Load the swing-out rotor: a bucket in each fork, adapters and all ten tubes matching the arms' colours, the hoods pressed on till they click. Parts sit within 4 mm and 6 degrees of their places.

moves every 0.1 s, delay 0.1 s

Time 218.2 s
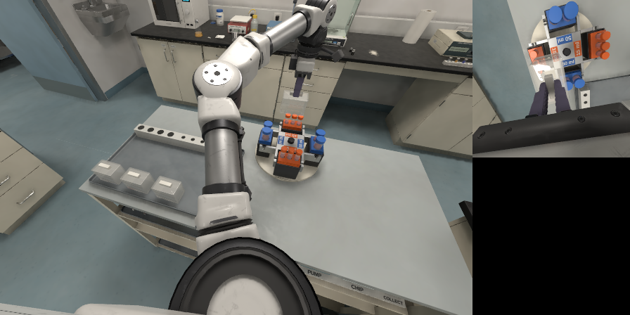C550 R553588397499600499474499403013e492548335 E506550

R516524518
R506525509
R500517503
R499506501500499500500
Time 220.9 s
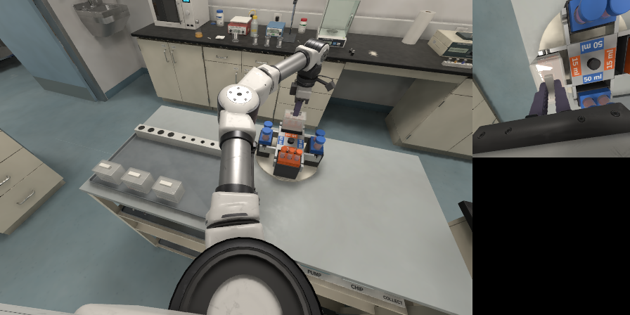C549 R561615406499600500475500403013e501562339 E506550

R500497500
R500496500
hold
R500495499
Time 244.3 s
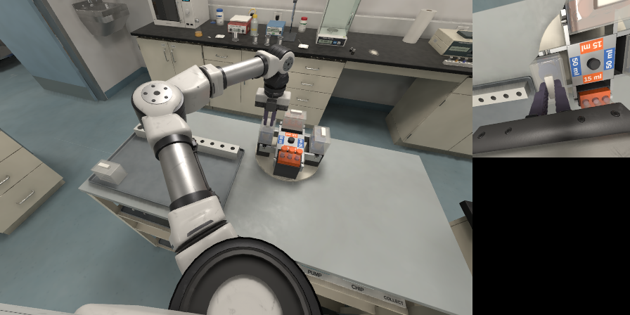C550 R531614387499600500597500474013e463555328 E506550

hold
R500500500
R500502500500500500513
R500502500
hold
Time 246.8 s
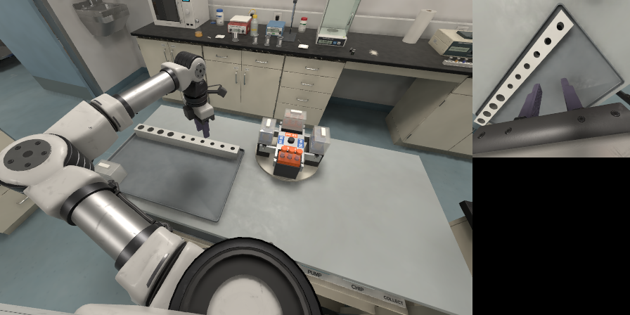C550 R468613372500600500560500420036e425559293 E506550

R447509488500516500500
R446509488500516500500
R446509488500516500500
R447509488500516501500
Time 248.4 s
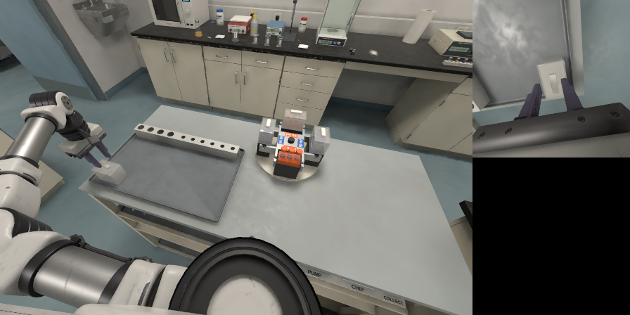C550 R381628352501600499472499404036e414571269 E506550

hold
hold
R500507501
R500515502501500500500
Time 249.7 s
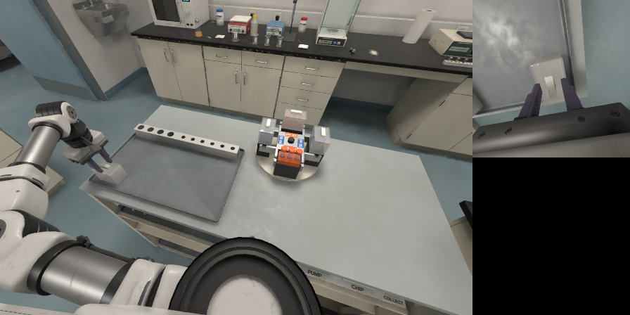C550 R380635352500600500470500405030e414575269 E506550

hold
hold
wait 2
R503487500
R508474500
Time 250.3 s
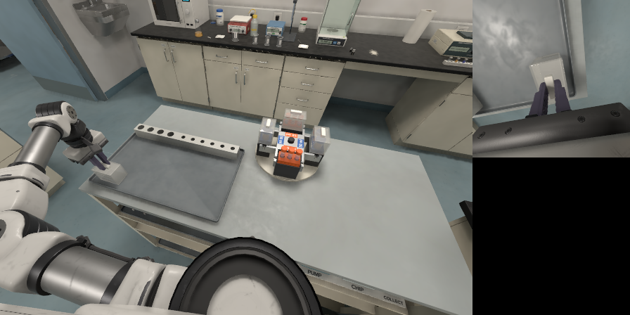C550 R380635353500600500470500405013e414575269 E506550

R520470500
R533474501
R543480502500499500500e498494491
R550486502e499495490
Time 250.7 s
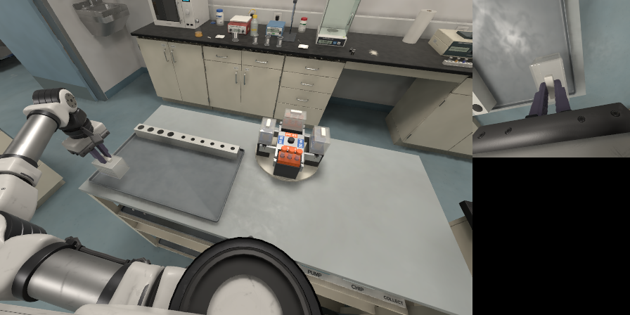C550 R388624353500600500470500405013e414569266 E506550

R553489501e499495494
R553490501e500495497
R553489502
R554490502
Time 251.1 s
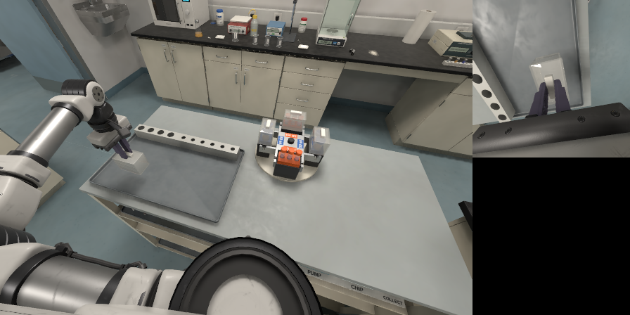C550 R409619353499600500471500404013e413568263 E506550

R554488502500499499500
R554488501
R553489501
R553489502
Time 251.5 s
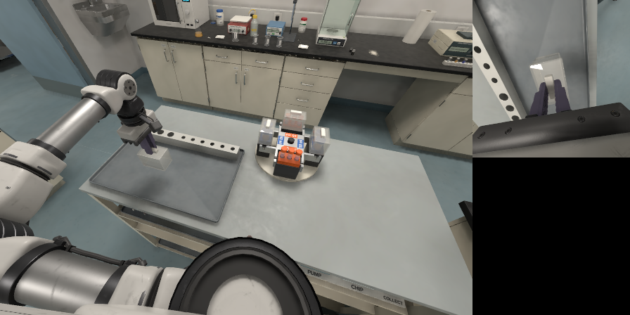C550 R432614354499600500472500404013e414564266 E506550

R553489502
R553489502
R553489501
R554489501
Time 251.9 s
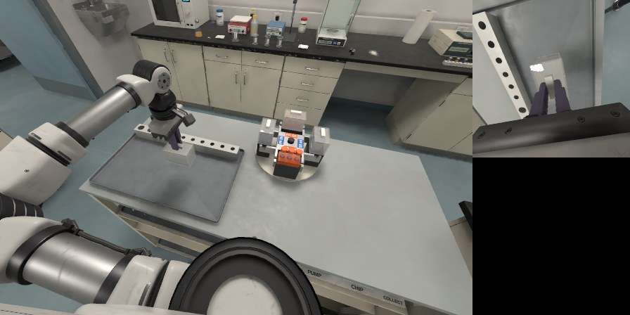C550 R455610354499600500472500404013e417560273 E506550

R554488502500499500500
R553489502
R553489501
R553489501500500499500
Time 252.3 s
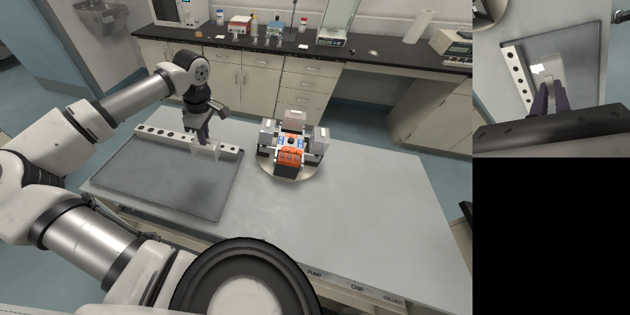C550 R478605355499600500473500404013e422555285 E506550

R553488501
R553489501
R554489501
R553489502
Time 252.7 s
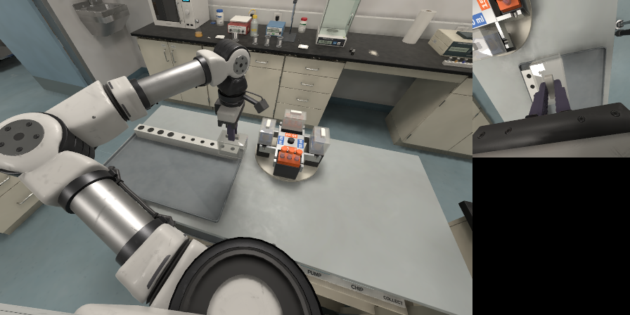C550 R500600355499600500473500404013e431550298 E506550

R553488502500499500500
R553489501
R553489501
R553489501500500499500
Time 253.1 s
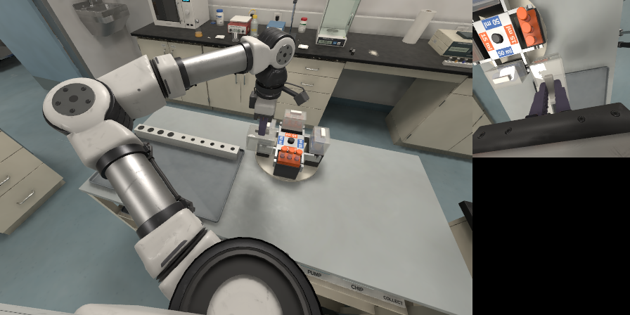C550 R523595356499600500474499403013e445544312 E506550

R551492500e538501526
R547498500e535511526
R532510501e524513519
R516518501
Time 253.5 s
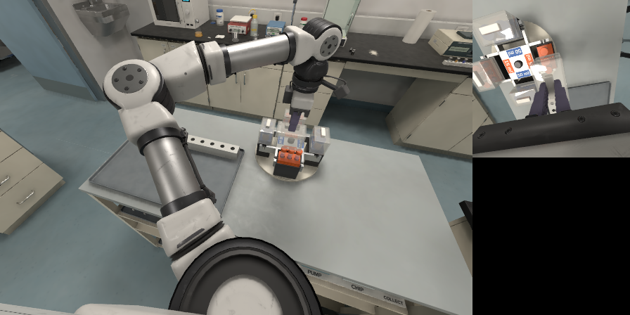C550 R545592356499600500474499403013e462544323 E506550

R505514500
hold
hold
hold
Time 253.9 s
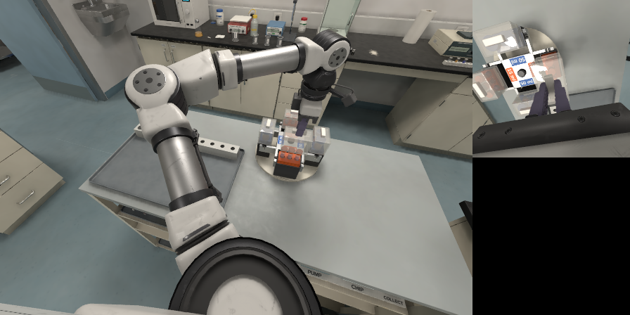C550 R549597356499600500474500403013e465547326 E506550

R499507500500499500500
R498514500
R499520500500499501500
R500522500
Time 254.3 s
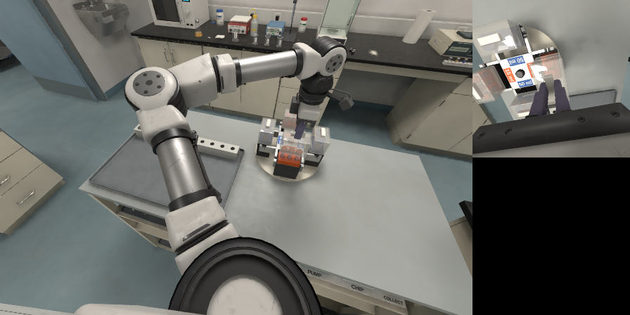C550 R548601357499600500475500403013e464548326 E506550

R500521500
R499519500
R500516500
R500513500
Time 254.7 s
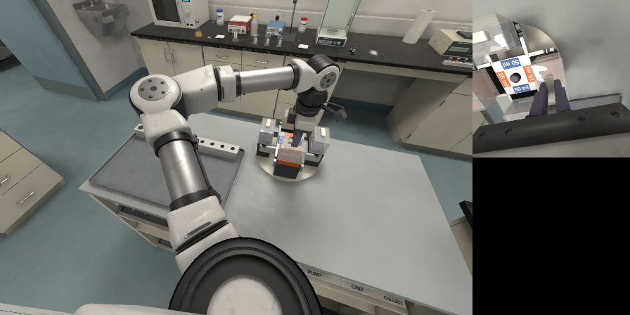C550 R548610356499600500475500403013e464552327 E506550

R500511500
R500511500
R500512500
R500512500
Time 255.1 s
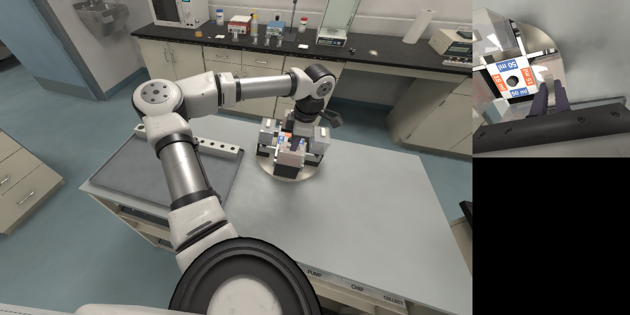C549 R549614357499600500475500403013e464554328 E506550

R499512500500500500500
R499511500
R500504500
R500497500
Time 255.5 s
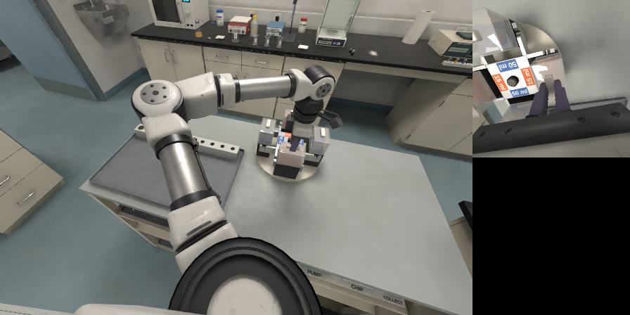C549 R549615357499600501475501403013e463554328 E506550

R500496500
hold
hold
R500497500
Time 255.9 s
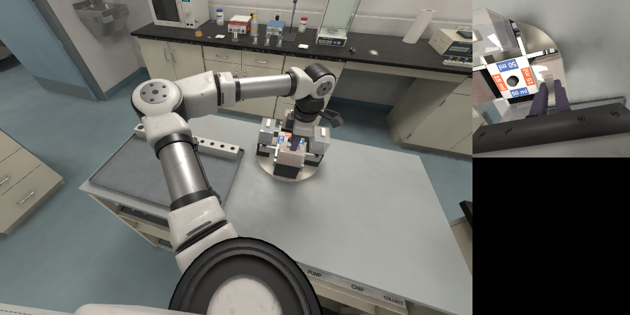C550 R548614356499600500475500403013e463554328 E506550

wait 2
R500499500
R500502500500500500513
R500503500
hold
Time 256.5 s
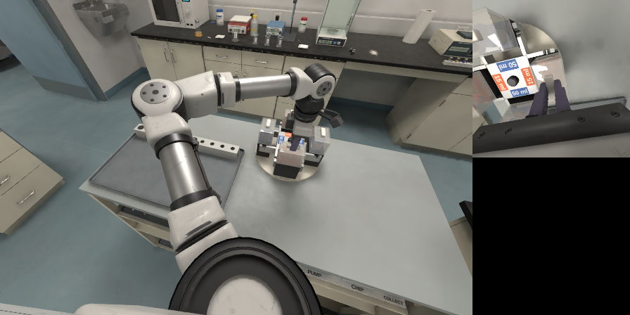C550 R549614356499600500475500403013e463554328 E506550

hold
hold
hold
hold
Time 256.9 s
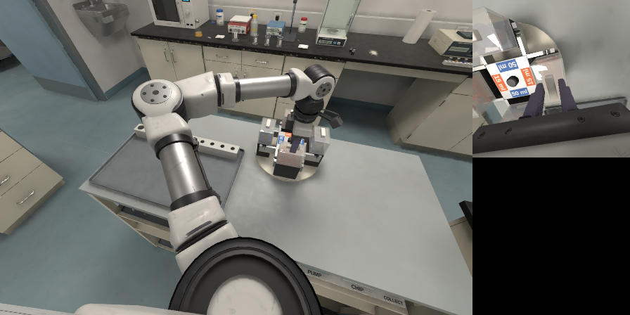C550 R549615357499600500475500403026e463554328 E506550

R500491500
R500478499500500500534
R500467499
R500462499
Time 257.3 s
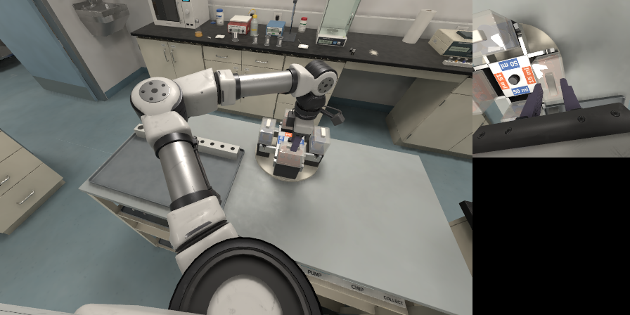C550 R549610356499600500475500403040e464552327 E506550

R500464500
R500470500
R500480500
R500491500
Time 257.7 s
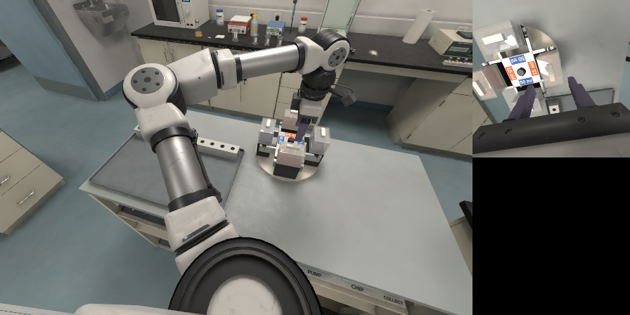C550 R548596356499600500475500403060e465545326 E506550

hold
hold
hold
hold
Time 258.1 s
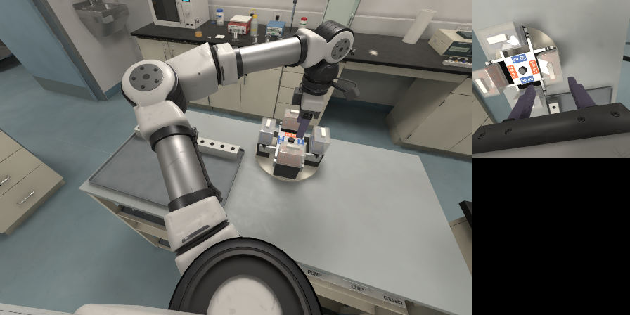C550 R548593356499600500475500403060e465544325 E506550

hold
hold
hold
hold
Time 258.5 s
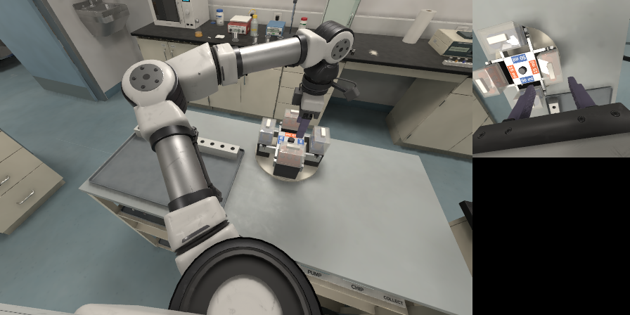C550 R548593356499600500475500403060e465544325 E506550

hold
hold
hold
hold
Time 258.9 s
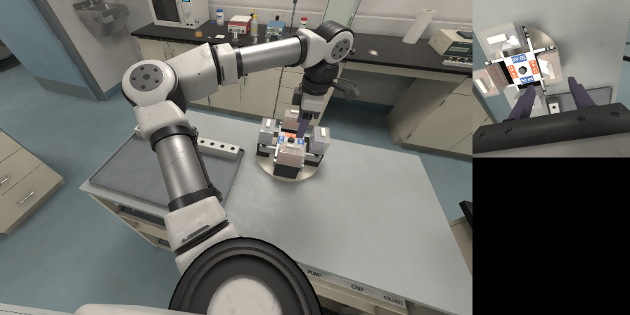C550 R548593356499600500475500403060e465544325 E506550

done
